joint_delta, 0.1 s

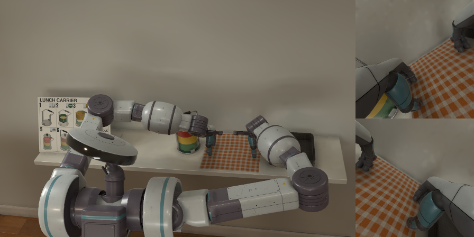R joints 3 98 30 113 72 -53 40, 693 -503 20, 0 1 -100, 100 -8 0, 55, tips 21 20 153, 30 95 155, 6 96 154. L joints 141 0 -104 95 65 -76 97, 704 -286 22, 1 -1 -100, -100 8 -1, 54, tips 21 -21 153, 30 -96 154, 6 -95 154. Torso joints 288. Base. Camera -809 -496 1270, 80 19 -57, 15 -98 -12

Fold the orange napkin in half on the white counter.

R497501498499499504501500t500501500i500500500m500500500 L498500499499498501500501t500500500i500500500m500500500 B500500500
